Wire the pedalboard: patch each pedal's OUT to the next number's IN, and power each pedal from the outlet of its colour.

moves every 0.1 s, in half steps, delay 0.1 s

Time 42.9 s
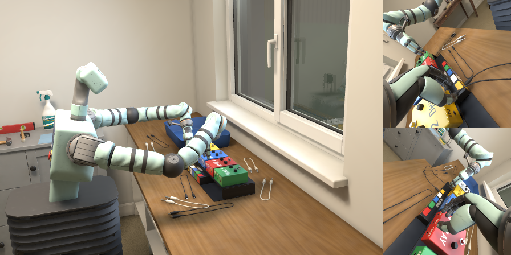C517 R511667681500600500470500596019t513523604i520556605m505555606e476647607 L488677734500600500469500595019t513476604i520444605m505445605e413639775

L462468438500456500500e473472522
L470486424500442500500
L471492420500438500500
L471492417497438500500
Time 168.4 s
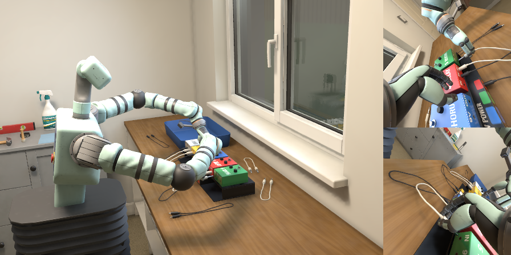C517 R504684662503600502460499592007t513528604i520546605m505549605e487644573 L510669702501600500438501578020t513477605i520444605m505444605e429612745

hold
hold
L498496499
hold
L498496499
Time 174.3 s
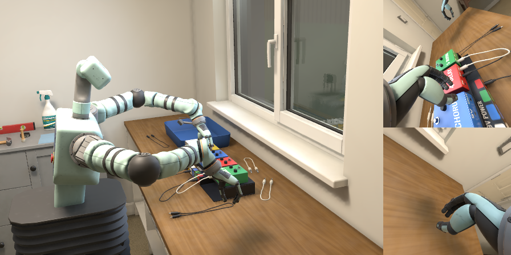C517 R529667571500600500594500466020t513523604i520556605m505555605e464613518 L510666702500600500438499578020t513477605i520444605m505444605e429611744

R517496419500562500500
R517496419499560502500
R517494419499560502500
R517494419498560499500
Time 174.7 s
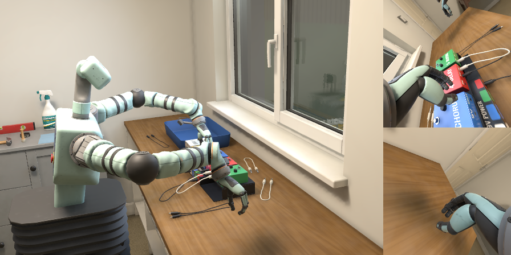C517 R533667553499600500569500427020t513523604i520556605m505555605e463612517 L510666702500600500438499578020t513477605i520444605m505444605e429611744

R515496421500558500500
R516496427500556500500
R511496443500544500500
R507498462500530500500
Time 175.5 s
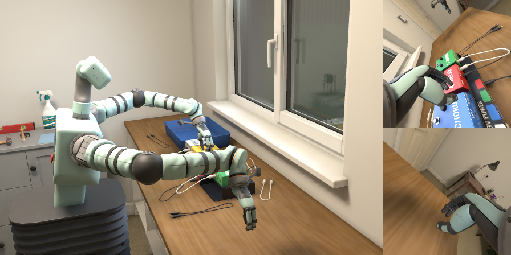C517 R538667530500600500517500401020t513523604i520556605m505555605e467613520 L510666702500600501438499578020t513477605i520444605m505444605e429611744

hold
hold
R499496502
R499496504 L496498502
hold
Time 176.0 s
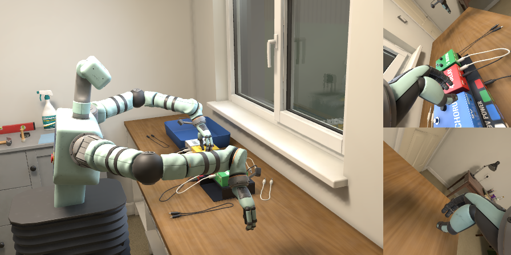C517 R539667530500600500517500401020t513523604i520556605m505555605e467613520 L510666702500600501438499578020t513477605i520444605m505444605e429611745

hold
hold
B500502500
B500508498
R496494502 B499516496
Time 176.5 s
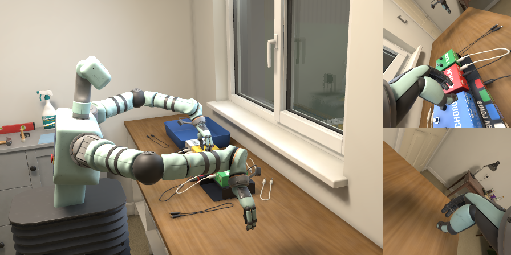C517 R539667530500600500517500401020t513523604i520556605m505555605e467613521 L510666702500600501438499578020t513477605i520444605m505444605e428611745

B498525495
B498533493
B498541491
B497548490
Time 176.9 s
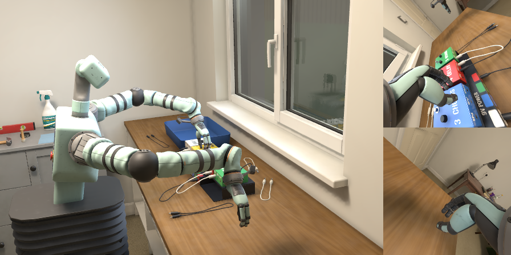C517 R532666539500600500515500401020t513523604i520556605m505555605e459613532 L507666711500600501439499579020t513477605i520444605m505444605e426611758

B497553489
B497558487
B497563486
B497566486
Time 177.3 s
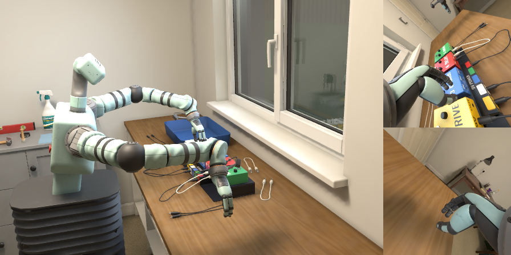C517 R520667556500600500511500401020t513523604i520556605m505555605e446613553 L501666729500600501442499582020t513477605i520444605m505444605e422611779

B497568485
B496569485
B496569485
B496568486
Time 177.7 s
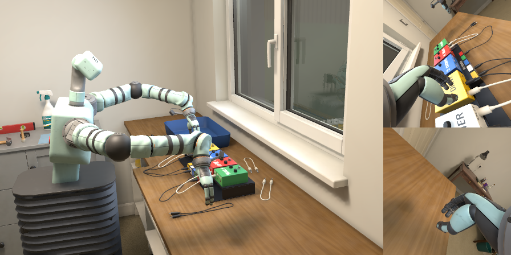C517 R506666578500600500507500400020t513523604i520556605m505555605e432613578 L495667752500600500446499584020t513477605i520444605m505444605e418611805

B497566486
B497562486
B497558487
B497552489
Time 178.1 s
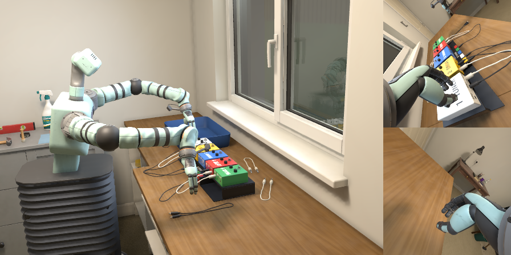C517 R495666597500600500503500400020t513523604i520556605m505555605e423613597 L491666771500600500449500586020t513477605i520444605m505444605e417611824

B498546490
L498496496500500500500 B498540491
B498532493
B498524495
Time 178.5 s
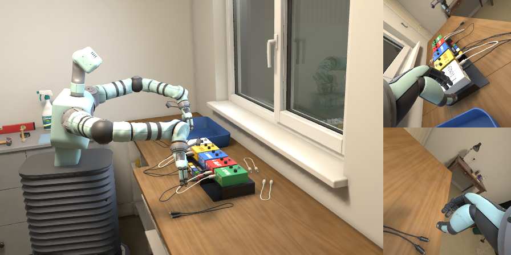C517 R487666613500600500500500400020t513523604i520556605m505555605e415613615 L488667787500600500452500588020t513477605i520444605m505444605e415611842

B499515497
B500507499
hold
hold
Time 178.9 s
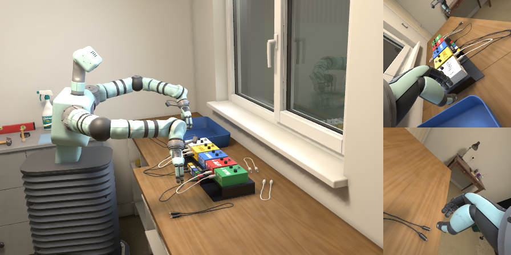C517 R484666619500600500499500400020t513523604i520556605m505555605e412613621 L487667793500600500453500588020t513477605i520444605m505444605e415611849

hold
hold
hold
hold
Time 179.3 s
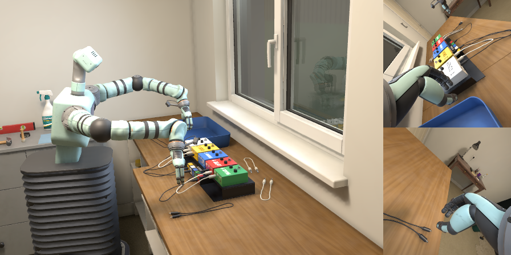C517 R484667618500600500499500400020t513523604i520556605m505555605e412613621 L487666792500600500453499588020t513477605i520444605m505444605e415611849

hold
hold
R502520501
R504546501
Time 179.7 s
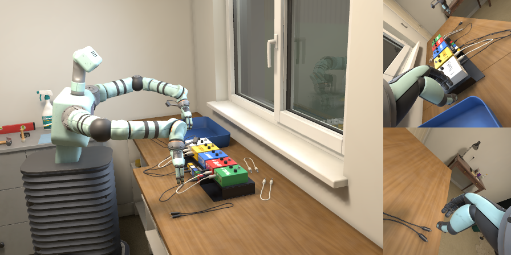C517 R484667618500600500499500400020t513523604i520556605m505555605e412613621 L487667792500600500453500588020t513477605i520444605m505444605e415611849

R510568500500498500500
R510576500
R507566500
R504544501
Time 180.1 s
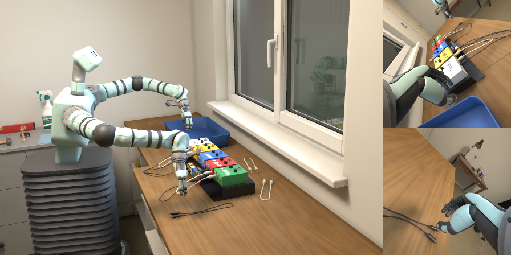C517 R486681618500600500500500400020t513523604i520556605m505555605e415620623 L487667792500600500453500588020t513477605i520444605m505444605e415611849

R502520501
hold
hold
hold
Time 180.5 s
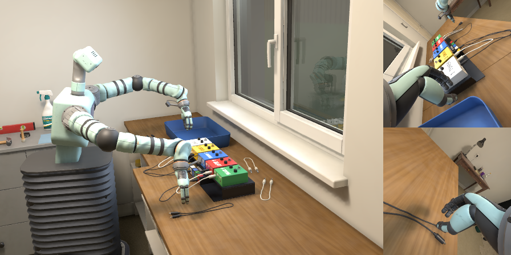C517 R487687618500600500500500400020t513523604i520556605m505555605e416624624 L487666792500600500453500588020t513477605i520444605m505444605e415611849

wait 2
R482510507500498500500
R467524513
R458536518
R455544519
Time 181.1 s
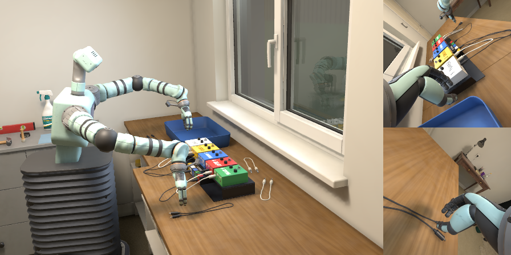C517 R484690619500600500501500400020t513523604i520556605m505555605e414624623 L487667792500600500453500588020t513477605i520444605m505444605e415611849

R470540512
R488534506
R497524508
R497514510
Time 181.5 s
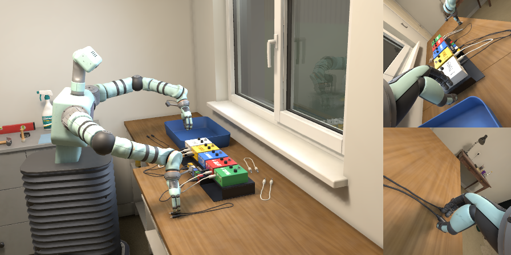C517 R478700621500600500501500400020t513523604i520556605m505555605e413627622 L487666792500600500453500588020t513477605i520444605m505444605e415611849

R497504508
Rm500501500
hold
Rm500501500
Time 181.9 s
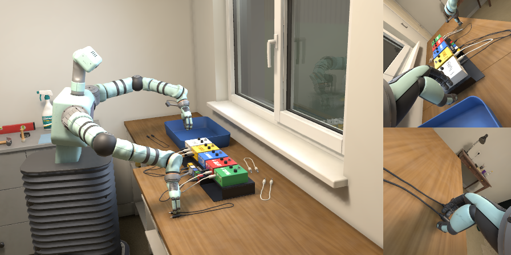C517 R478702623500600500501500400020t513523604i520556605m505555605e413628622 L487666793500600500453500588020t513477605i520444605m505444605e415611849

Rm500501500
Rm500501500
hold
hold
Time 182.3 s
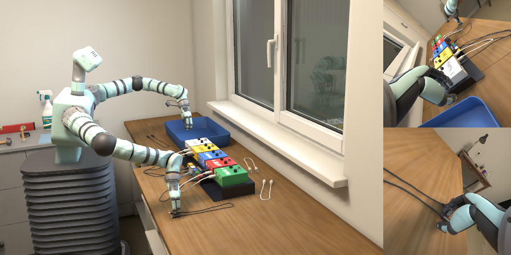C517 R478702623500600500501500400020t513523604i520556605m505556605e413628622 L487667792500600500453500588020t513477605i520444605m505444605e415611849

hold
Rt500501501i501500501
Rm500499500
Rt500505500i500496500m500496500
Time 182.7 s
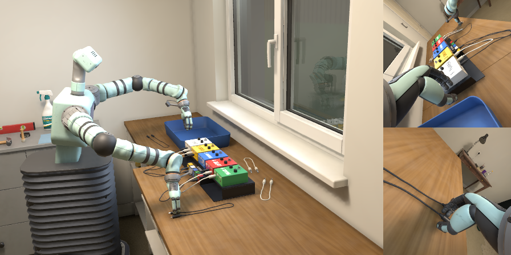C517 R478702623500600500501500400020t513523604i520556605m505556605e413628622 L487666792500600500453500588020t513477605i520444605m505444605e415611849

Rt500506500i500494500
Rt500507499i500493499m500495500
Rt500507499i500494499m500495500
R498500499t500507499i500494500m500495500
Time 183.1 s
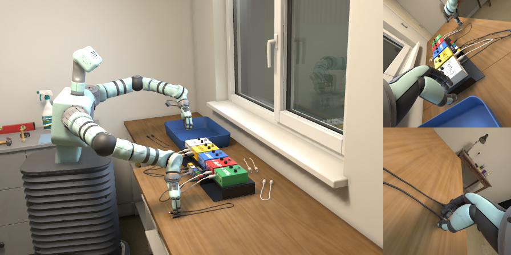C517 R478702623500600500501500400013t513526605i520551606m505552605e413628622 L487667793500600500453500588020t513477605i520444605m505444605e415611849

Rt500501500m499500500
Ri500496501m500501500
Rt501507498i499498499m500497499
Rt501515495i498496497m500493497
